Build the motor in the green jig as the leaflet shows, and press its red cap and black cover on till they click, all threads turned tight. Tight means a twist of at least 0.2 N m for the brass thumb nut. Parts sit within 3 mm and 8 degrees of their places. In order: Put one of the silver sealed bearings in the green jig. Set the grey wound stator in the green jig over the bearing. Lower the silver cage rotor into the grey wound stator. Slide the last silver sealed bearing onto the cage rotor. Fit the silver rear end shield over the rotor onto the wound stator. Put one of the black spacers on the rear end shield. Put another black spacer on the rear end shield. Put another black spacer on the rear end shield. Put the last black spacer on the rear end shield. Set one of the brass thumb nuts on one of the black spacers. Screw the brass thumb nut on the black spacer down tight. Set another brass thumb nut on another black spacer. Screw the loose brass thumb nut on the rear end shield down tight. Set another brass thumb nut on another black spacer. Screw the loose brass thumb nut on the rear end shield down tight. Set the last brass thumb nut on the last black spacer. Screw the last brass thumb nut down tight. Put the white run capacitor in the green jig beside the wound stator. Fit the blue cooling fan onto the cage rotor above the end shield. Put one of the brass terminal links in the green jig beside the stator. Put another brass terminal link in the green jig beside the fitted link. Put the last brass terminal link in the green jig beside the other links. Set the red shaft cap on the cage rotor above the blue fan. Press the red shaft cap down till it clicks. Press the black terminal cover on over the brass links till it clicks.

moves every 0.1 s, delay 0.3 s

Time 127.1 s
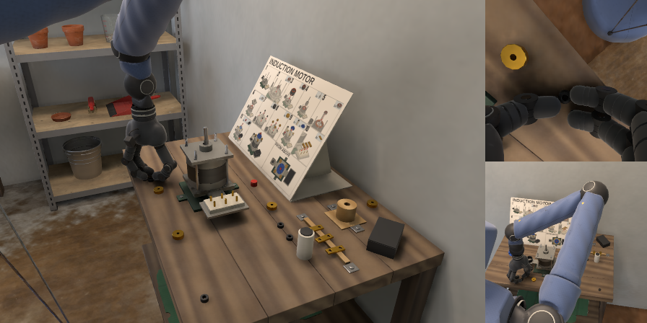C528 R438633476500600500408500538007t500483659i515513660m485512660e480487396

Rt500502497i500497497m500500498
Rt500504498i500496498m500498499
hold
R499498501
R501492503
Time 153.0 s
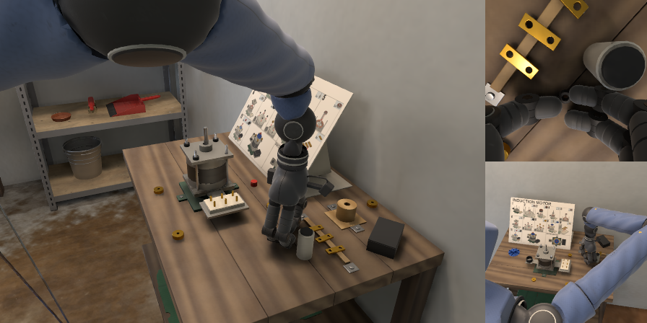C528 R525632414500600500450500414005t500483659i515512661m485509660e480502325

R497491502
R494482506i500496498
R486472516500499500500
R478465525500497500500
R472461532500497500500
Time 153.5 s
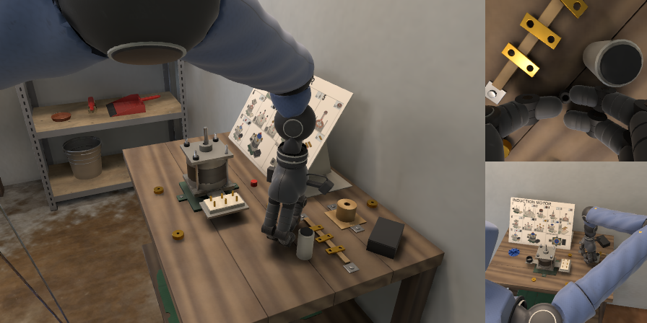C528 R524630414500600500450500414004t500484659i515513661m485508659e480501325

R468460537500497500500e499478521
R466462539499496501500e499476524
R466463539500496501500e499479526
R466465540500497501500e499481526
R466467539500497501500e499482527
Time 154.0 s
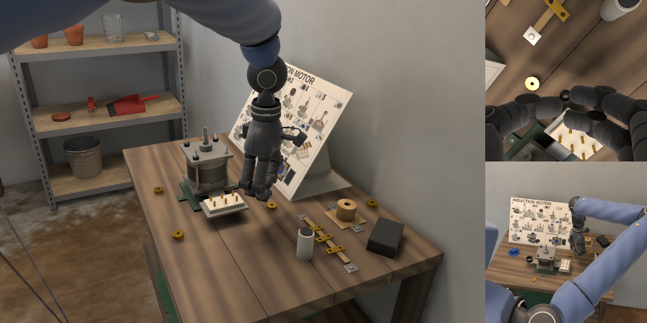C528 R510611430501600500454501411003t500484659i515513661m485508659e478491331

R469472535500497501500e499485524
R475479528500497501500i500494497e499488520
R483487519e498490515
R489493512e497491510
R494497506e498495504
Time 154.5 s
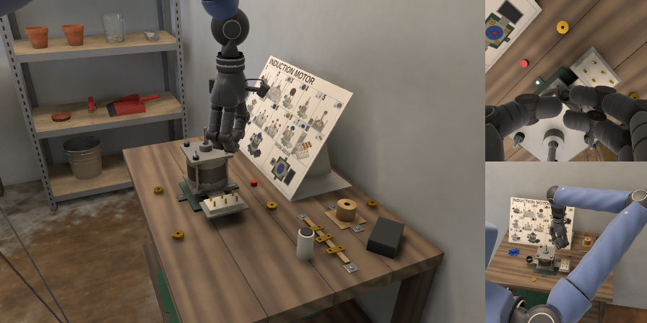C528 R493594450500600500460500408003t500484659i515513661m485508659e477479346

R497498502500499500500
hold
hold
hold
R500501501
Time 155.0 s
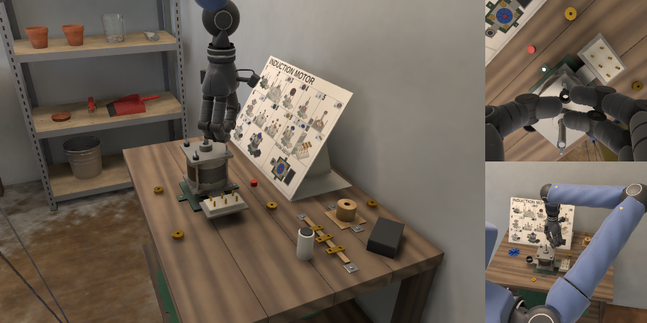C528 R489592454500600500462500408003t500484659i515513661m485508659e475474351

R502503501
R501504500
R499504500501500499500
R498504501
R498503501
R499503501
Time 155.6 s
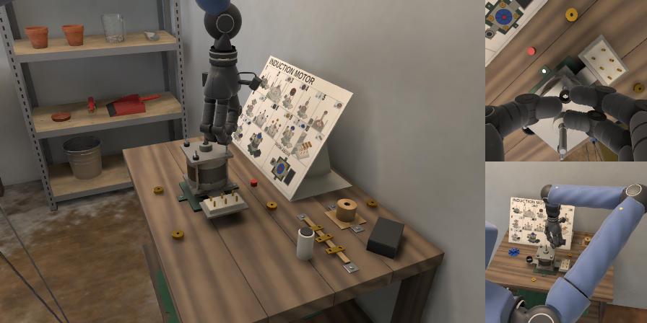C528 R490593454500600500462500408003t500484659i515513661m485508659e476475352

R499504500
R499504500
R499503500
R499503501
R499504501
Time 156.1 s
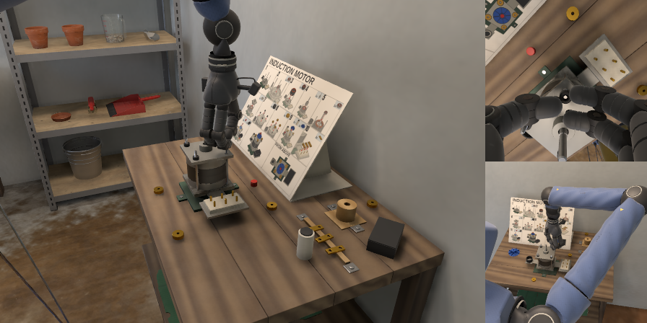C528 R490596454500600501462501408003t500484659i515513661m485508659e477477351

R499504500
R499504500
R499504501
R498504501
hold
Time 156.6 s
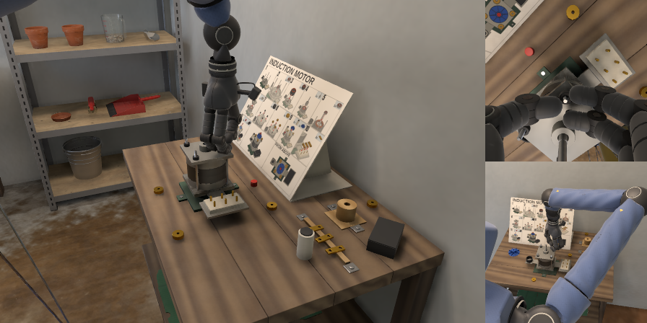C528 R490599454500600501462501408003t500484659i515513661m485508659e477478352

hold
hold
Rt500502499i500497498
R499498500t500501500i500499500
Rt500498500i500501500m500502500
R499497501t500497500i500503500m500503500
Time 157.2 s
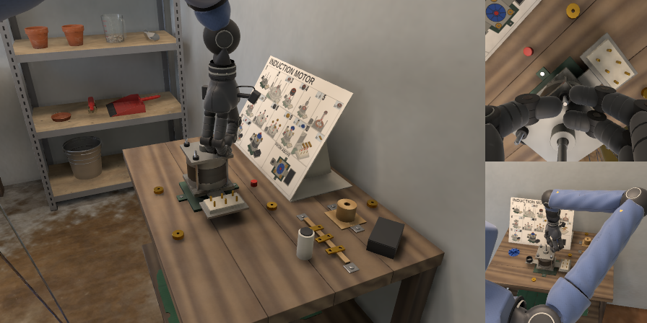C528 R490601454500600501462501408003t500484659i515513661m485508659e478479352

R499492501t500495500i500505500m500505500
R499486501t500489500i500512499m500515500
R500482500t500485501i500515499m500519501
R503483498t500490500
R511495495t500495500m500509500e499498497
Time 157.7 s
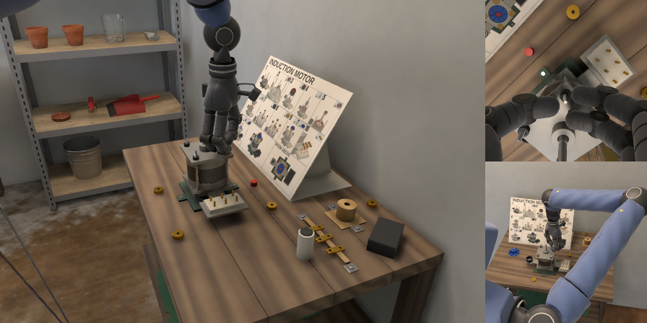C528 R490598454500600501462501408011t500480659i515516661m485511659e478479351

R520510491499500500500m500504500
R528524487t500500499
R534534483
R535538482500500500500
R533539483e509525497
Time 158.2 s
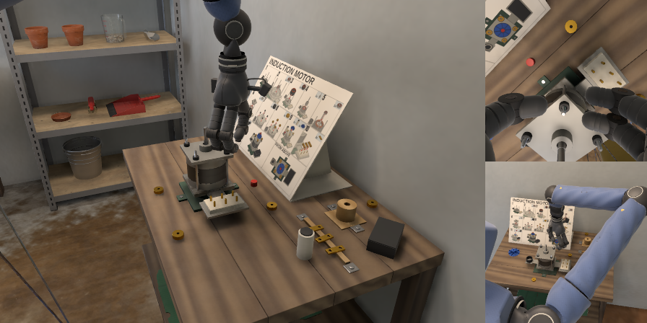C528 R497597451500600500462500408039t500468659i515530660m485530660e477477350

R528535487
R521528490
R513520494
R506512497
R501505499
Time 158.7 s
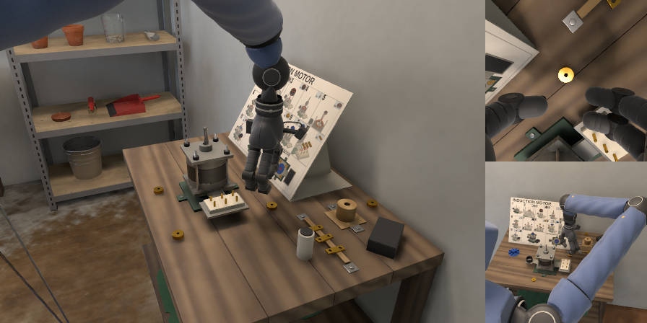C528 R515618442499600500462499408039t500468658i515530660m485530660e482490348

hold
hold
R500503501t500505500i500496500m500496500
R501509501t500506500i500495500m500495500
R500514501i500495500m500495500
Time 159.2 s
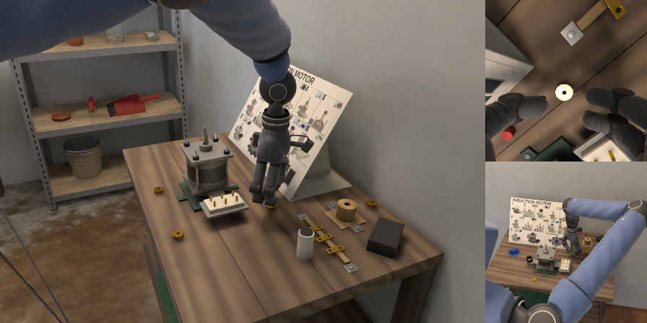C528 R518623441500600500462500408039t500468658i515530660m485530660e483494347

R499516501t500503500i500495500m500495500
R499513501i500495500m500495500
R499507501t500502500i500495500m500495500
Rt500503500i500495500m500495500
R498499500t500504500i500495500m500495500
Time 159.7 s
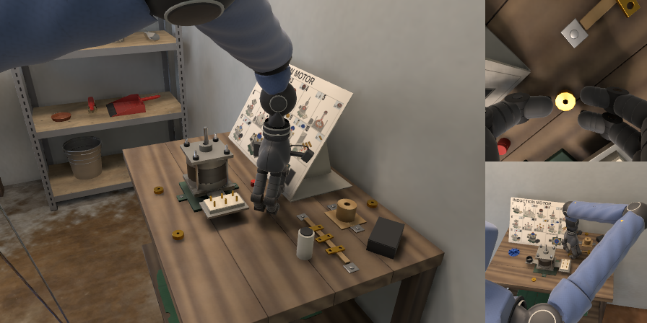C528 R519630441500600500462500408027t500474658i515524660m485524660e484498348

Rt500504500i500495500m500495500
Rt500504500i500495500m500495500
Rt500499500i500495500m500499500
Rt500500499i500499499m500499499
Rt500502498i500498498m500498498
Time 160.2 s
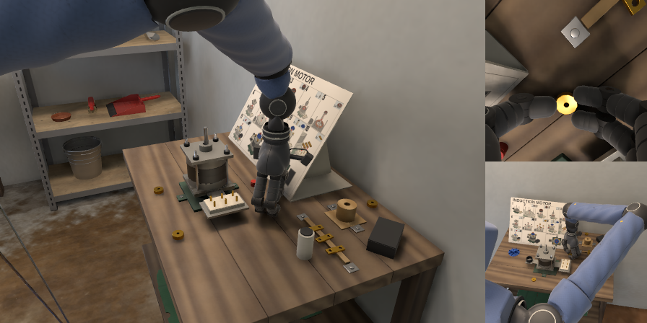C528 R519632441500600500462500408016t500478659i515516660m485517660e485499349

Rt500504498
R499498501m500498499
R499491501t500504499i500497499m500497499
R497481501e497489500
R493465503
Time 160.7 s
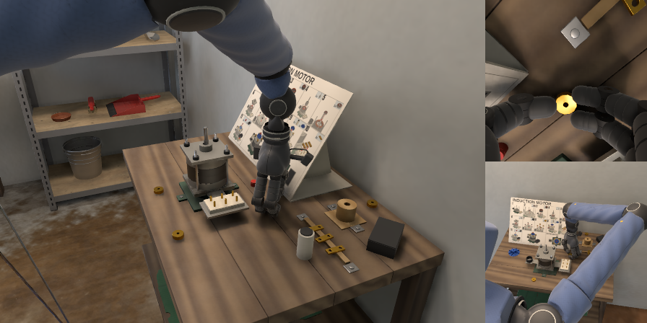C528 R519632441500600500462500408015t500478658i515515660m485516660e485499349

R488452506
R480447510
R472447514t500504498i500496498m500496498e489471502
R465452517t500505498e489472506
R461458519
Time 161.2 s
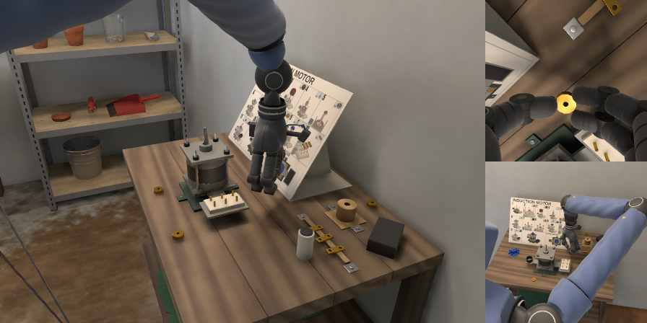C528 R515615443500600500462501408014t500479659i515515660m485516660e482491347

R462467518
R467477516
R476488512
R485495508
R493498504
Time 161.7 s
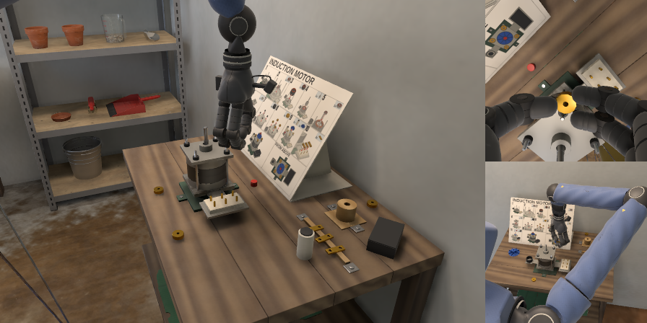C528 R496593451501600500462501408014t500479659i515515660m485516660e476476349

R497499501
hold
hold
R499499501
R500501500504500497500
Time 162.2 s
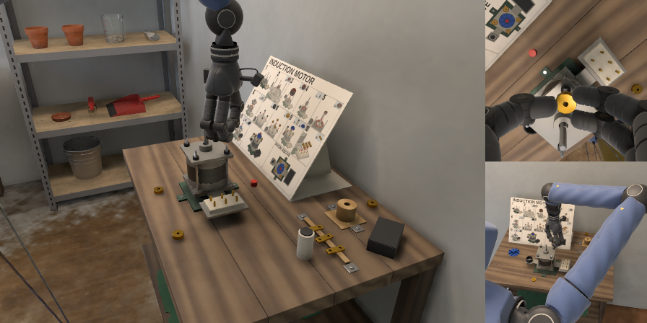C528 R491591454500600500462500408014t500479659i515515660m485516660e475474351

R500503499508500494500
R499504498507500496500
R498504500
R498504502
R499504502e501501502
R499504501e501501501
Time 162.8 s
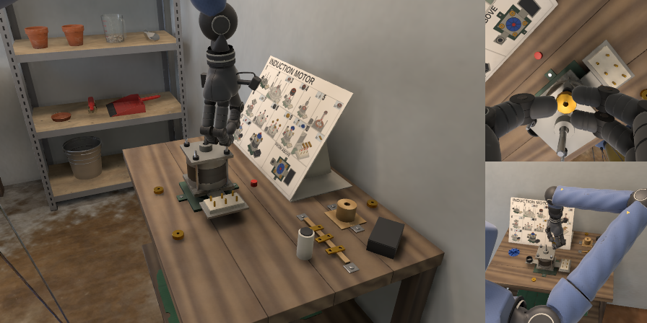C528 R491593453505600508462509408014t500479659i515515660m485516660e475477343

R498503500e502504500
R498504500
R499504500
hold
hold
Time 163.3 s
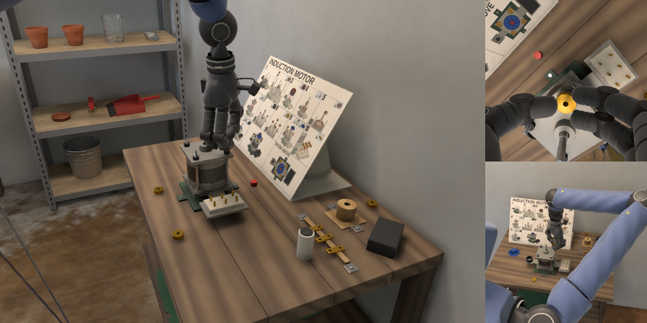C528 R491596454505600508462510408014t500479659i515515660m485516660e476478344

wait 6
R499498500t500503498i500498499m500498499
Rt500501500i500499500m500499500
Rt500499500i500501500m500502500
R499496500498500500500t500497500i500503500m500503500
R500492501490500505500t500496500i500505500m500505500
R500488502481500510500t500496500i500508500m500506500
R497488498477500511500t500499499m500505500
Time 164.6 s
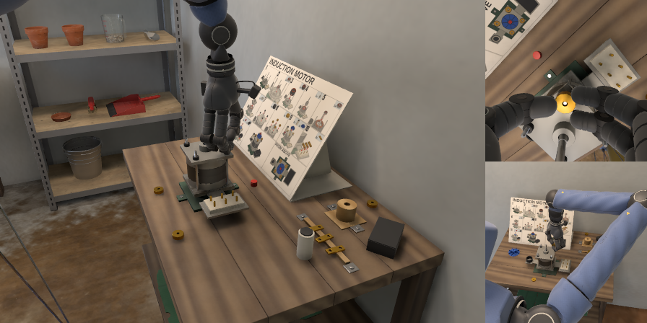C528 R491597454505600509462510408015t500478659i515515660m485516660e476479344

R493490491476500510500
R492492486477500509500e491485568
R494497486483500507500e489486556
R498500487489500504500e490488537
R503503486e491488520
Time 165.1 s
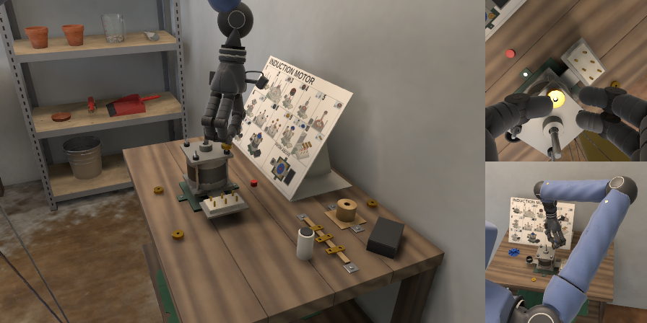C528 R490592451490597477463475411026t500474659i515523660m485523660e475471371

R505503485498500500500e491486508
R499502482e491486501
R492502482t500500501e491487498
R483502488e495492497
R479501497
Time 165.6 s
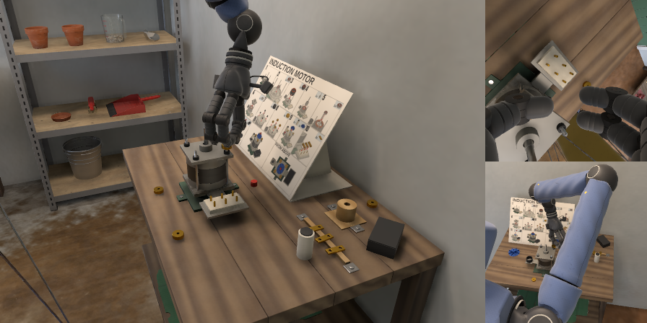C528 R490592443483590461465457416026t500475658i515523660m485523660e469462386

R481501508
R486501516
R495500521e499503523
R505500520t500496502e494498528
R515501514t500494503e492495527
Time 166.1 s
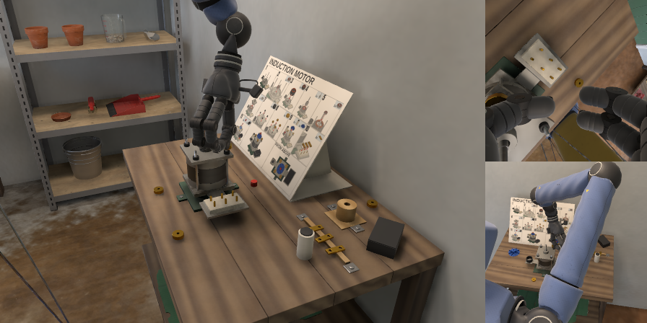C528 R484593438484590461465457417024t500477658i515523660m485523660e466457383

R519502504t500493503e496499517
R517502492t500492503
R511502484t500492503
R501502481
R492502483t500495502
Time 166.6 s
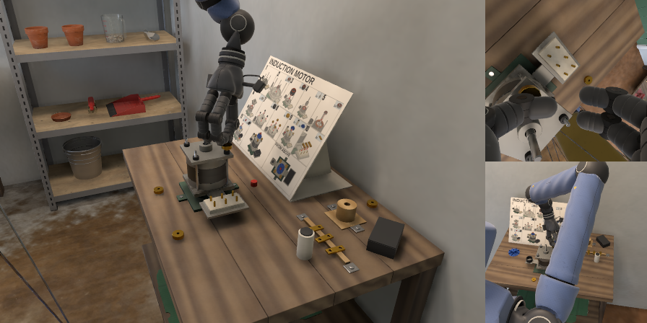C528 R487593446483590460466457416022t500479658i515523660m485523660e463455394

R483502489
R478502497t500499501
R479502508t500499501
R485502517t500499501
R495503521
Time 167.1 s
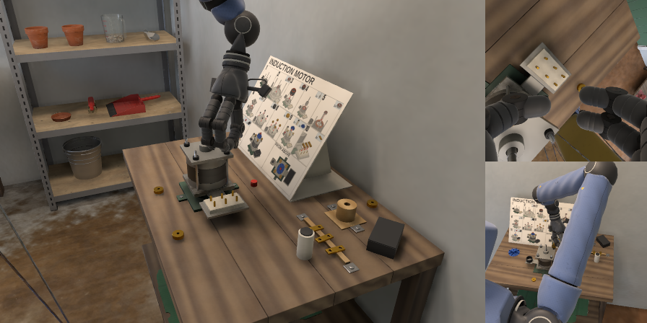C528 R488593438484591462464458416029t500472659i515523660m485523660e463453385

R505503520
R514502513
R519502503t500494502
R517503492t500494502e501504506
R510503485t500494502
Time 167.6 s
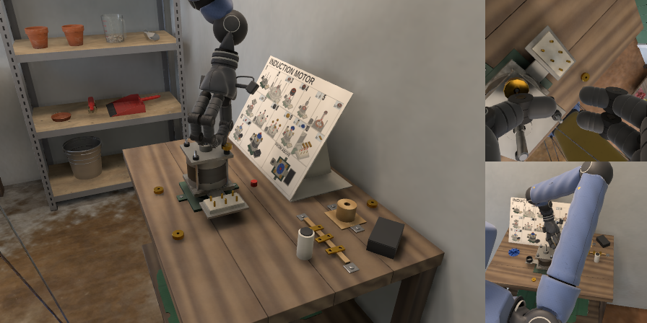C528 R483593445484591461465458416023t500478658i515523660m485523660e463454391

R500502481
R492502482
R483503488
R478503497t500500501
R479502508t500500501
